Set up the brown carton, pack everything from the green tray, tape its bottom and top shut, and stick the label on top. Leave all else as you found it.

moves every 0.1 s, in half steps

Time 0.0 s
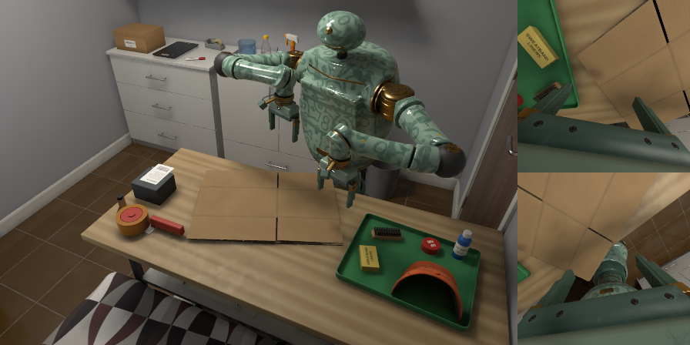C537 R518679548500600500435500576110e466629597 L557698481500600500435500576110e626649461

hold
R501496502 L501496502
R501488502e504478505 L501488502e501486502
R501476502e508458509 L501476502e504472505
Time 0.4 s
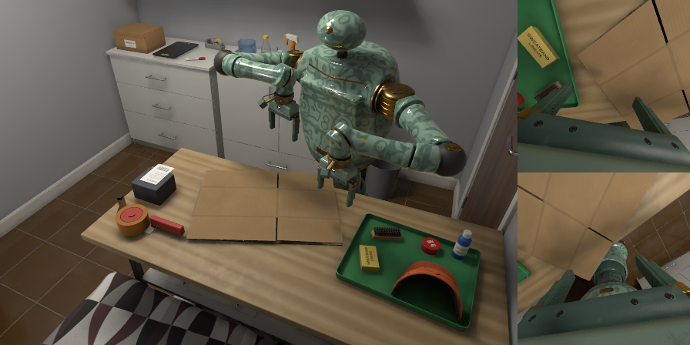C537 R518677548500600500435500576110e466627597 L557696481500600500435500576110e626648461

R501466502e510446512 L501466502498500501500e504462507
R503460503498500501500e513442513 L501460502e504454507
R501452502e514438514 L500452500e504448507
R500444500e514432514 L500442500e504444507
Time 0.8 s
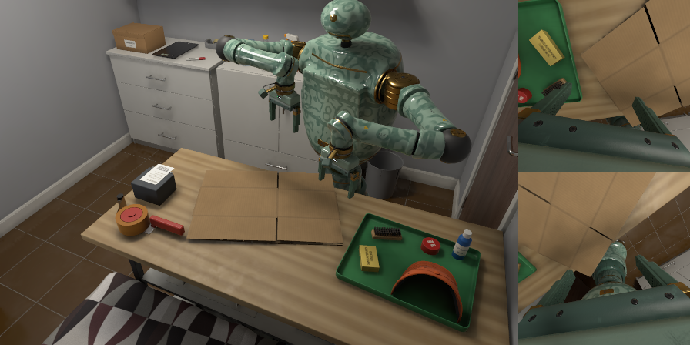C537 R519668548499600499435500576110e469614600 L557687481499600499435500576110e627638463

R501444502e514434514 L501442502e504444507
R501448502e513440513 L501448502e502446506
R500460500e510452510 L500460500e502458506
R500462500e509454508 L500462500e502460506
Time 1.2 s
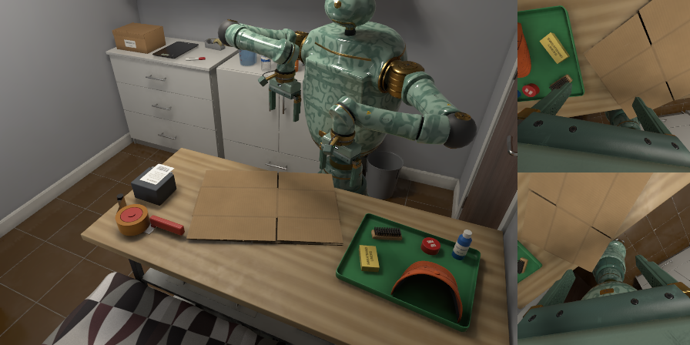C537 R519658548499600499435500576110e472601603 L558676481500600499436500576110e628627464

R501462502e509456508 L500462500e502458506
R501460502e508456506 L501462502e502458506
R500456500e511450507 L501456502e502454506
R500456500e511450507 L500456500e502454506
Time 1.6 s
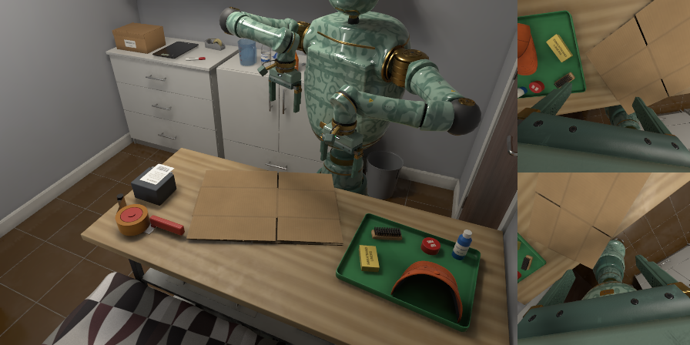C537 R519648548499600499435500576110e474591604 L558667481499600499435500576110e628618465

R501460502e509454505 L500460500e501456504
R501464502e507458505 L500464500e501460504
R500462500e507456505 L500460500e501458504
R500454500e509450505 L500454500e501454504
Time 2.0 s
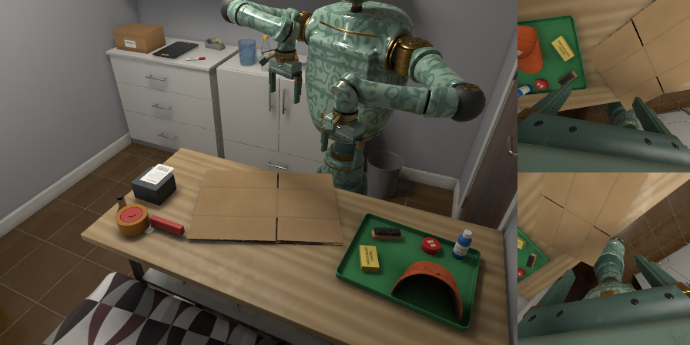C537 R519640548499600499435500576110e475581606 L557659481499600499435500576110e628609466

R501458502e508454504 L501460502e501458504
R500460500e507456505 L501460502e501456504
R500462500e507458505 L500460500e501456504
R500462500e505458503 L500462500e500460503
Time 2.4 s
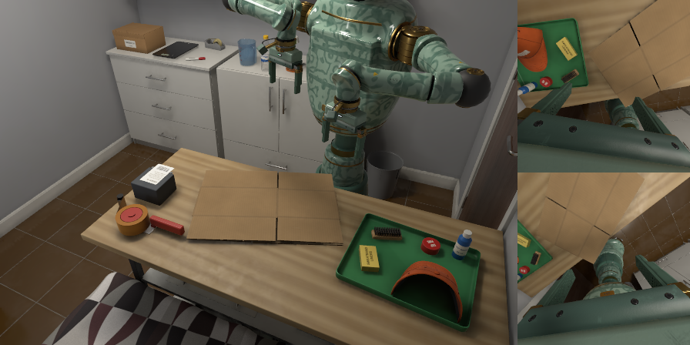C537 R519631548499600499435500576110e477572607 L558650481500600499435500576110e628599467

R500460500502500499500e507454502 L500460503e500458503
R500458500e508452504 L500458503e500454503
R501464502e505458503 L500464500e500460503
R500472500e504464502 L500472500e500464503
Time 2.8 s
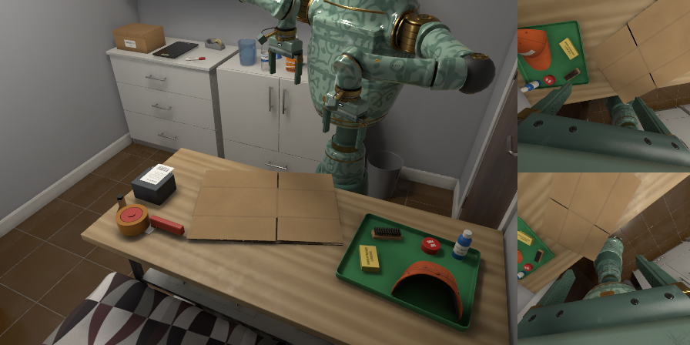C537 R519623548500600500435500576110e479562608 L557643481499600499436500576110e628590468

R500482500e503472500 L500482500e500472503
Re500488500
hold
hold
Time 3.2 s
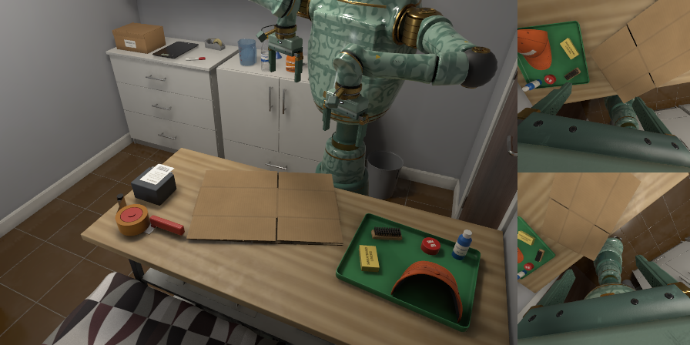C537 R519622548500600500435500576110e479559607 L557641481500600500435500576110e628586468

hold
hold
hold
R503498500499502498500
R506502498499506496500
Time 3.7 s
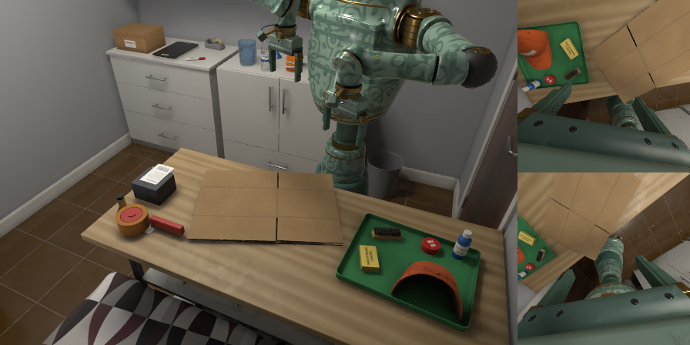C537 R519622548501600499436501577110e479559608 L557641481499600499435500576110e629586468

R510506497500512490500e497506503
R518508493499518483500e495508504
R525510490498526478500e491516505
R531512487497534471500e490526503
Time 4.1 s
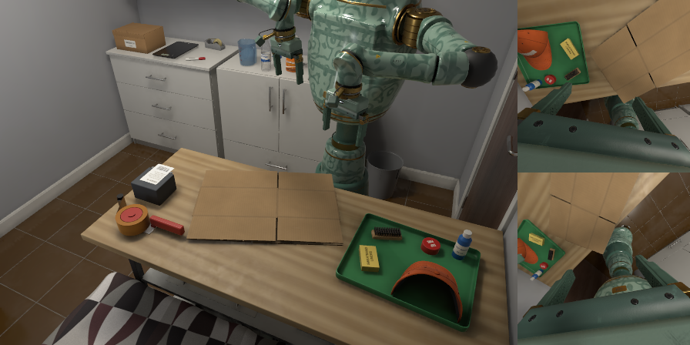C537 R523624546514599497450509586110e478561608 L557641481499600499435500576110e629586468

R536512484499542464500e486532509
R539510478502550459500e486534509
R542506473506558454500e486538509
R543502467511566447500e483548514
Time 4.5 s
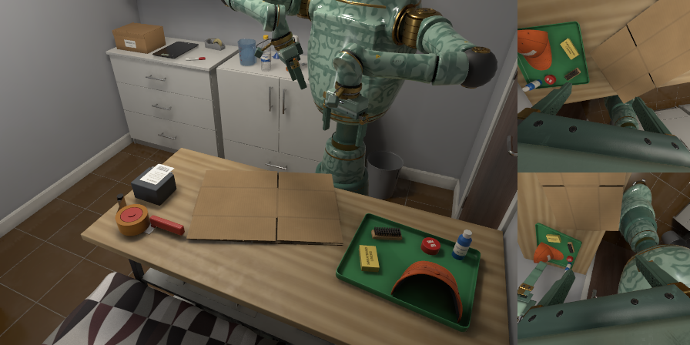C537 R532627540542590489492516598110e475568609 L557641481499600499436500576110e629586468

R539496463516572440500e483554517
R531490456521578434500e484552521
R521486447527584429500e485556523
R506484441533588424500e488560523
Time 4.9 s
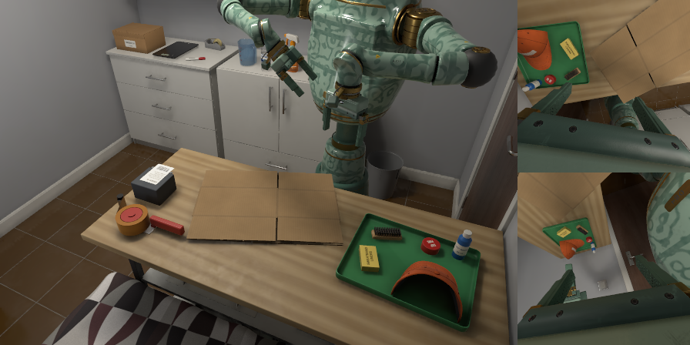C537 R537625530568566468551488585110e472579613 L557641481499600499436500576110e629586468

R486484436541590417500e489560527
R464486431545592411500e491558530
R444498432547592406500
R422508437550592404500
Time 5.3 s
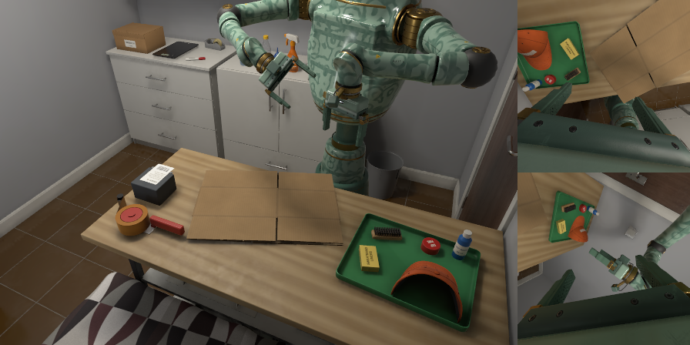C537 R528623516569534436562426528110e470592618 L557641481499600499435500576110e629586468

R401526447552590400500
R383544456550590397500
R371564472548590395500
R363582488545590398500
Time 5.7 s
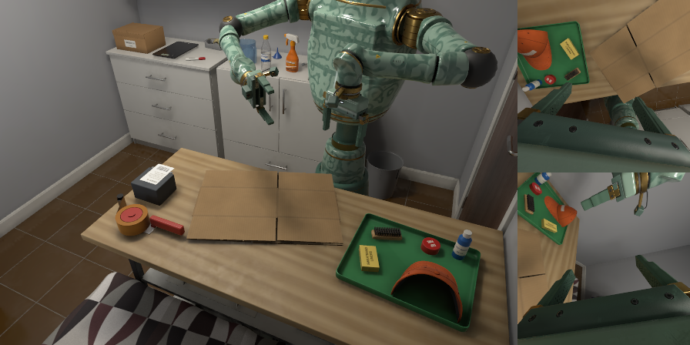C537 R503634508536521409490404474110e471604626 L557641481499600499435500576110e629587468

R366598510542588403500
R369612530537586407500e509542539
R379620551531584412500e511538538
R393620565527582420500e511536535
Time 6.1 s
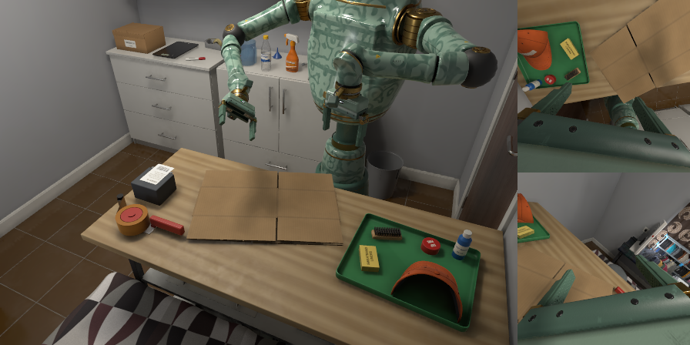C537 R476658516495535406419443484110e473613634 L557641481499600499435500576110e629586468

R404622579524580428500e512532534
R421618586522576438500e513528531
R436606589519570448500e510522528
R450594588517562455500e509520524
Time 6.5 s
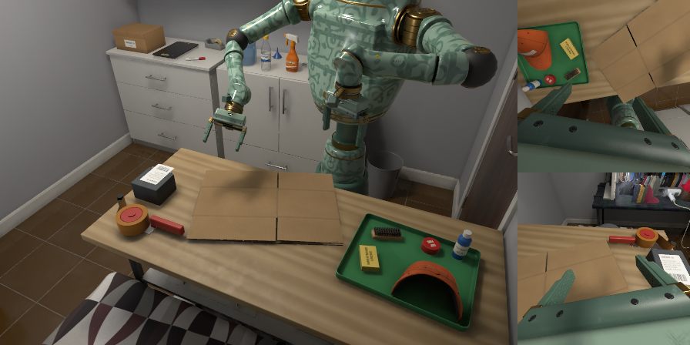C537 R461682534468556424405483528110e475620641 L557641481499600499435500576110e629586468

R461582584513554463500e509516524
R472568575511546470500e508512519
R481554562511538478500e506510513
R488538549509530485500e505506509
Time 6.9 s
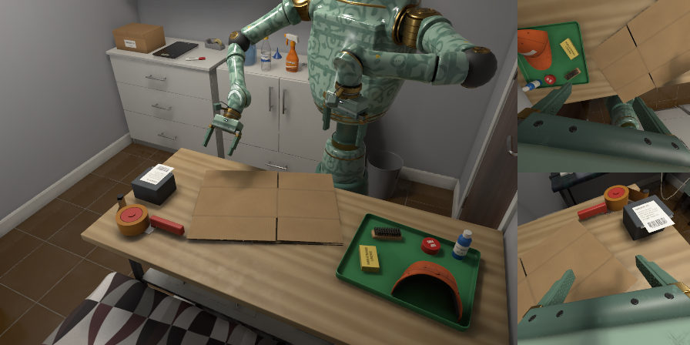C537 R455696549458569441417498556110e477623645 L557641481499600499435500576110e629587468

R493524532505518491500e502504506
R497512515502508496500e501502504
R499504506
hold
R500498500500500500500
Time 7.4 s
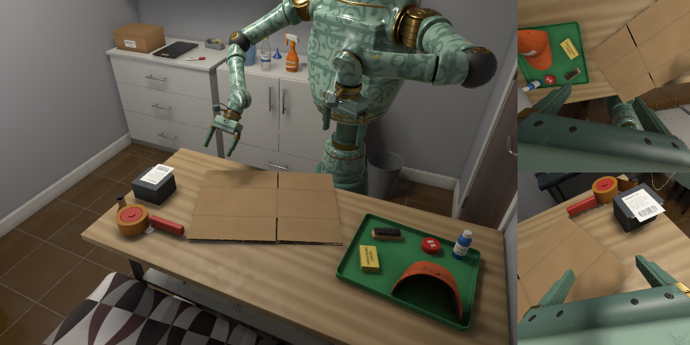C537 R454698552457571444421500561110e477623646 L557641481499600499436500576110e629587468

hold
L500500500
L494506499497504500500
L483518496494512499500
L469534494490520500500
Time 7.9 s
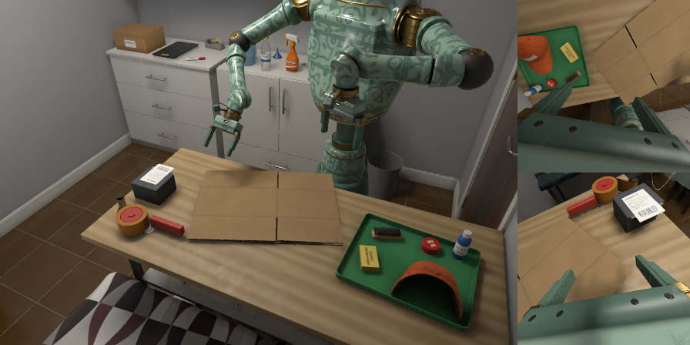C537 R454698552457571444421500561110e477623646 L555644480500600497440502580110e627588468

L455550493484528500500
L442564496478536502500
L430576503477546503500
L422584515474554503500
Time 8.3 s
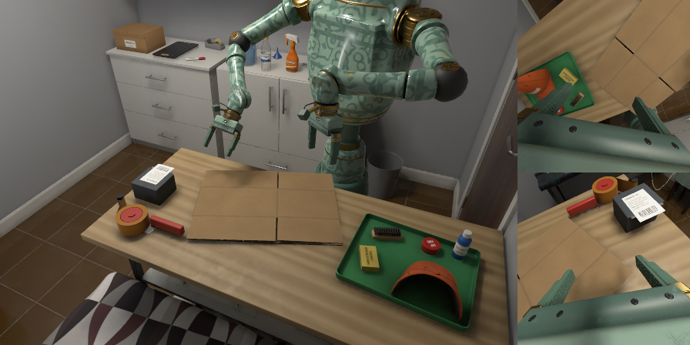C537 R454698552457571444421500561110e477623646 L542659480496598482466515593110e615596469

L413592530471560503500
L406596549469566507500e422586541
L404596572468572508500e430596553
L405590592468574508500e435598566
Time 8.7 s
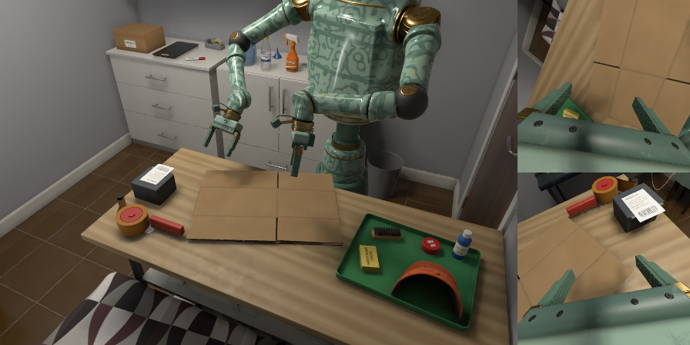C537 R454698552457571444421500561110e477623646 L522679492481592467512536593110e598613478

L410580611469572510500e442596577
L415568627469570513500e451594585
L424554638470566514500e460586590
L432538644470562514500e470578595
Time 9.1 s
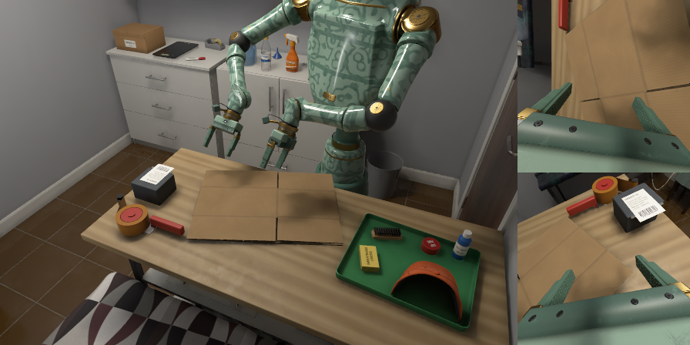C537 R454698552457571444421500561110e477623646 L505694518457582463549556567110e587632496

L445522641472556516500e478566593
L456510632474548516500e486554584
L466500613479540515500e490540573
L474494594483530511500e496530561
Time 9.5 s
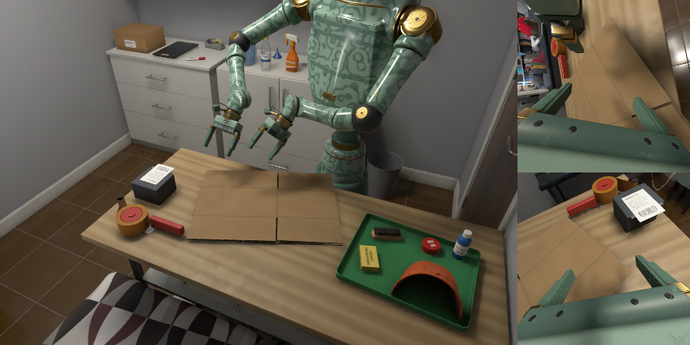C537 R454698552457571444421500561110e477623646 L496696544438571466560571537110e583644514

L483490571488522510500e497520547
L490492545492514506500e500512528
L495496519
hold
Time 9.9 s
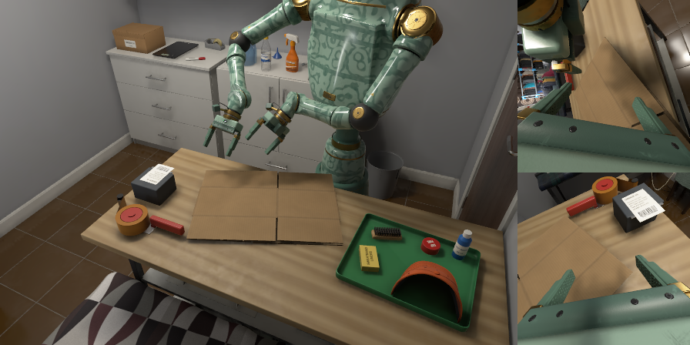C537 R454698552457571444421500561110e477623646 L494695552433567468561574529110e583647521

hold
hold
B499498502
B498495508
B496490516
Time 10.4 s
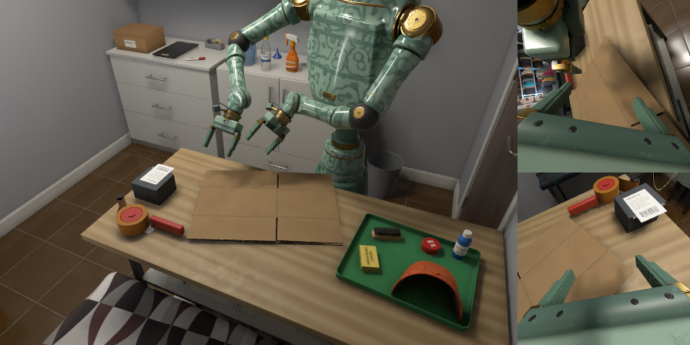C537 R455698552458571443420500560110e477623646 L494695552434567467560574530110e583647522

L501500502 B494485523
B491481530
B490476537
B489472544
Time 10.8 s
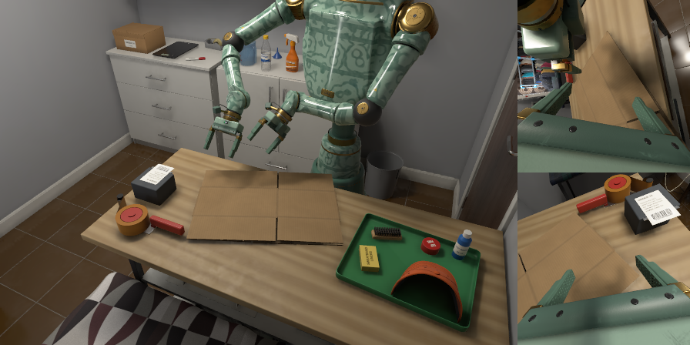C537 R457698548463571440415500552110e470623644 L496695552437567461557574535110e587647530

B488469549
B486466553
B485463557
B485461561
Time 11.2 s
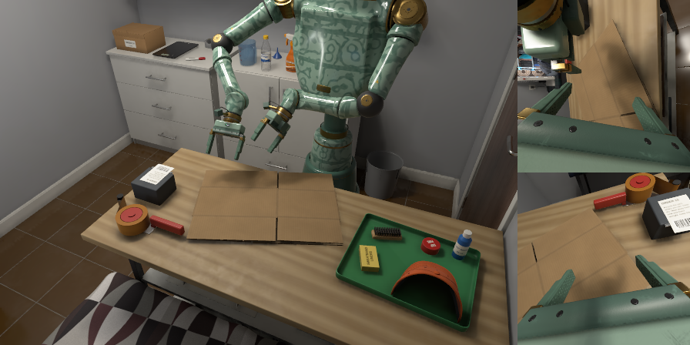C537 R461698542474571434407500537110e459623639 L499695553444567451551574544110e593647544

B484459563
B484458564
B484458565
B484459564
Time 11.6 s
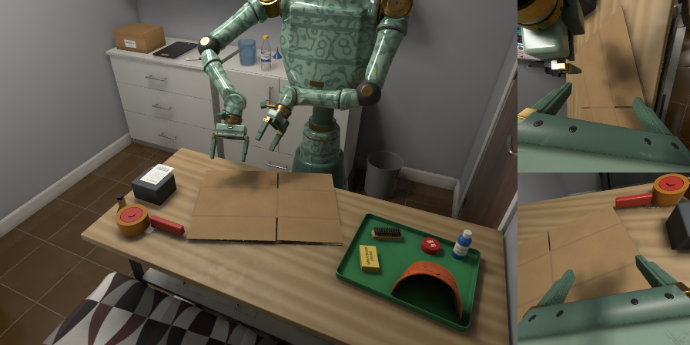C537 R467698536487571431402500519110e447623631 L503695554455567441541574553110e596647564

B484459563
B485461561
B485463558
B486465554
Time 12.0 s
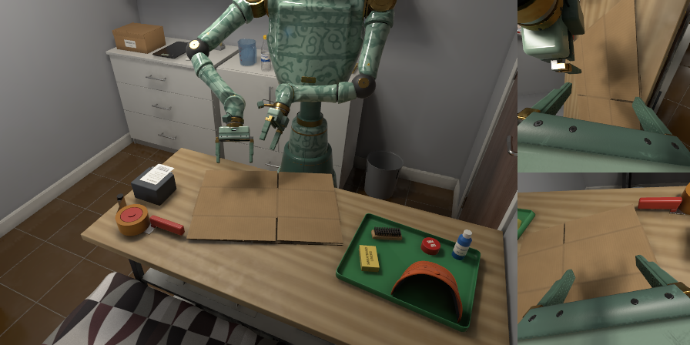C537 R474698532499571429400500501110e437623621 L505695556466567434531574560110e595647582

B487468549
B489472544
B490476538
B491480531
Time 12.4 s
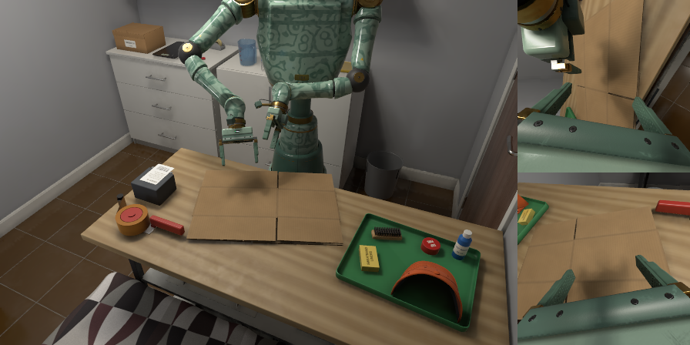C537 R479698529508571430401500488110e430623613 L507695557474567431523574563110e593647596

B493484524
B496489517
B498494510
hold
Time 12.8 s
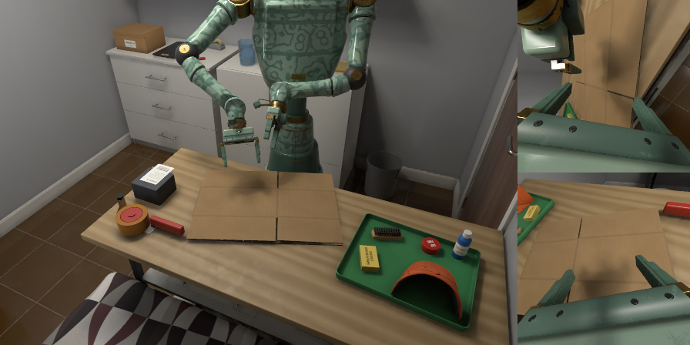C537 R480698529511571430401500484110e428623609 L508695557478567429521574564110e591647601

hold
hold
hold
hold
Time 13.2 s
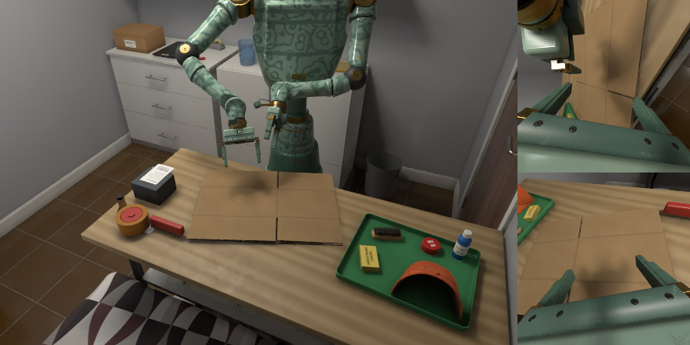C537 R480698529511571430401500484110e428623609 L508695557477567429521574564110e591647601

hold
hold
R500508500500500500486 L497510500500500500493
R500522500500500500460 L494522499500500500476
R500540497500500500460 L489540499
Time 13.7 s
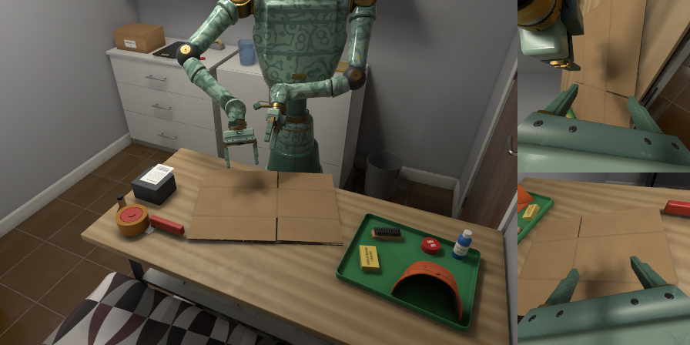C537 R480700528511571430401500484077e429624609 L507697557477567429521574564086e590647601

R501556494500500500460 L486556496500500500482
R501562494500500500460 L483564496
R501562494500500500479 L485560497e464498509
R500538497 L490538500e473490496
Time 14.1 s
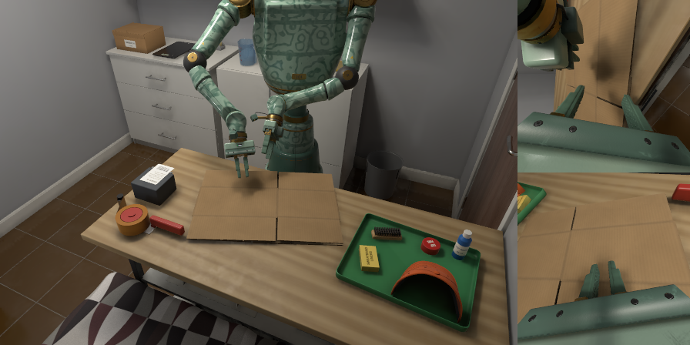C537 R480713527512571430401500484018e435632609 L504710556478567429521574564068e583647604

Le487484485
R498502501500500500482 L501506502500500500492e492482481
R500510500 L499524498
R502520499 L495542494
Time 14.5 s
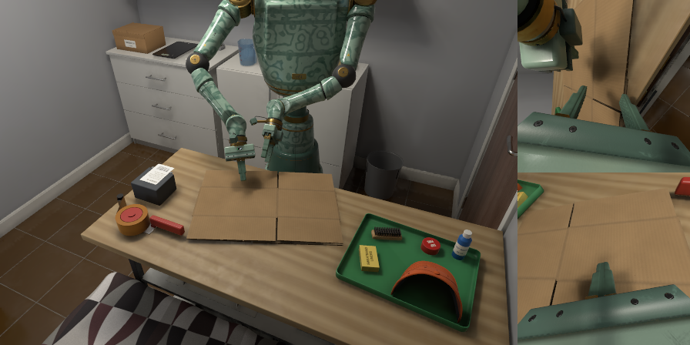C537 R480716527512571430401500484000e437633609 L503714556478567429520575563060e580644601

R502516499 L495544494
L498534494
L499526496
L501520494e480494504
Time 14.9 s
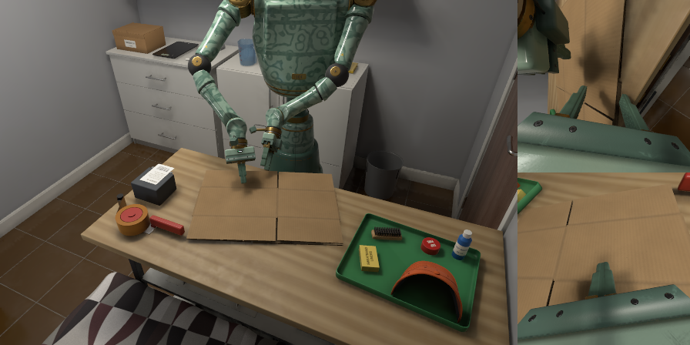C537 R481718527512571430401500484000e438634609 L503722555478567429520574564060e574645605

L500510497e487492497
hold
hold
R519506498 L510502500
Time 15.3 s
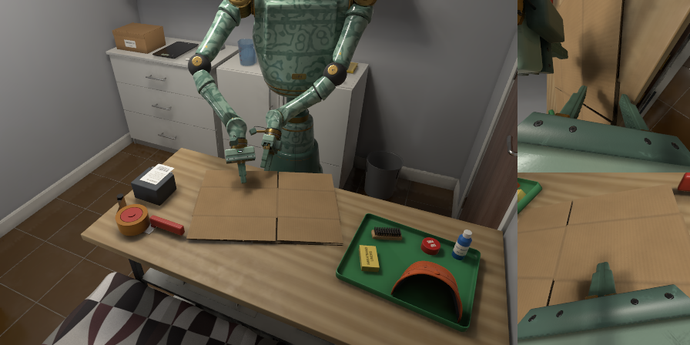C537 R481718527512571430401500484000e439634609 L503723554478567429520574564060e572644605

R540510495e530510486 L521500501
R550512495 L528500500
R550512495 L531500500
R549512496 L528498500
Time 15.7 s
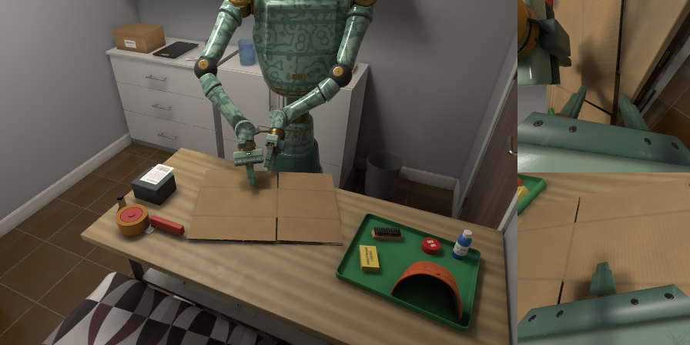C537 R490720525512571430401500484000e446637607 L507723554477567429520574564060e578645603

R544512497 L528498500
R533514496 L533498499
R524518498 L540500498
R513520500 L544502497
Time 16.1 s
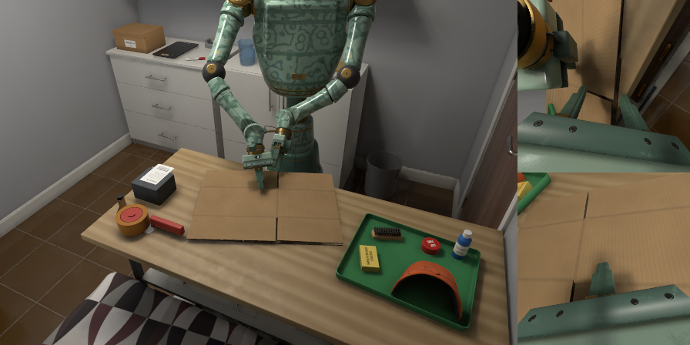C537 R497724524512571430401500484000e453641606 L514723554477567429520574564060e586646601

R504520502 L543502496
R500512503 L527502496
L509502498
hold
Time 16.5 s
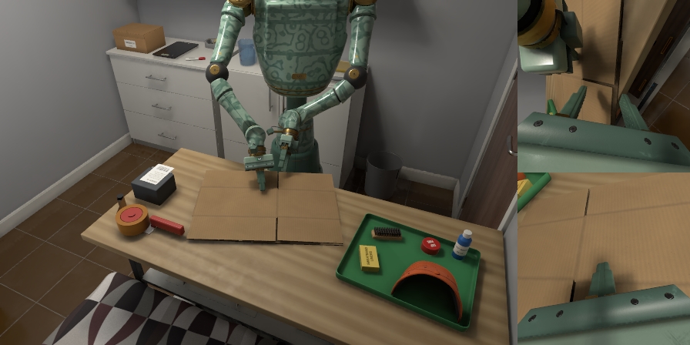C537 R498725525512570430401500484000e455642606 L520723553477567429520575563060e592646600

L500500500
hold
hold
R498510501 L501500494
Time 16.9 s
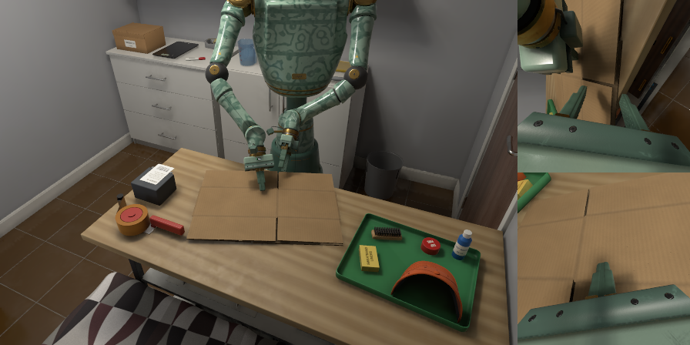C537 R498725524512570430401500484000e455642606 L520723554477567429520575563060e592646600

L498500488
L498500481
L498500478
L499496483
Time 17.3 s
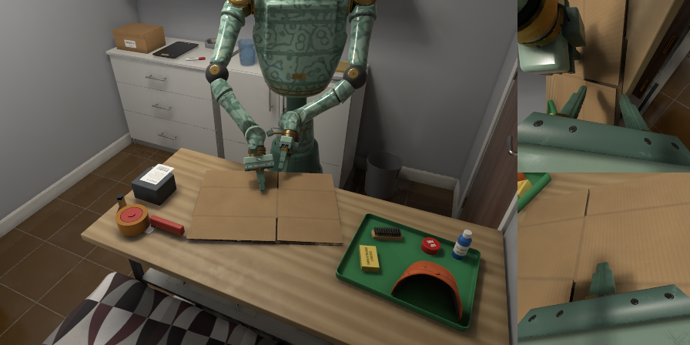C537 R498725524512570429401500484000e455642606 L520724551478567429520574564060e591645599

L499494486e498490488
L498492488494502502500
L498486488488500505500
L500478487476500509500
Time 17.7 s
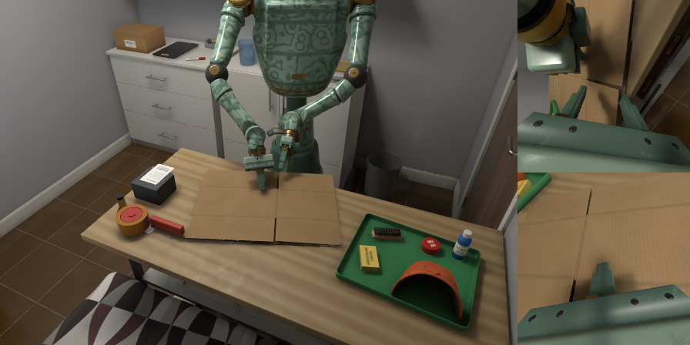C537 R498725524512570429401500484000e455642606 L520722549477564427520577561060e591644598

L503470487469500513500
L503470487472500516500
L505472481477498513500
L506478476483498511500
